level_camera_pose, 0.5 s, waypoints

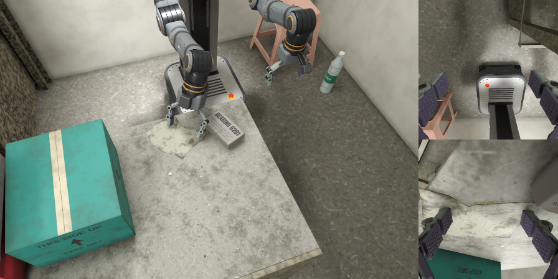R -73 801 557, -21 91 -37, 88 1 -47, 97. L 261 761 739, 0 100 0, -95 0 -32, 106. Camera 1590, 1 84 55, 100 -1 0
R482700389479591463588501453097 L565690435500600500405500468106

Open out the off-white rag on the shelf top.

R483701389480591464587500451096
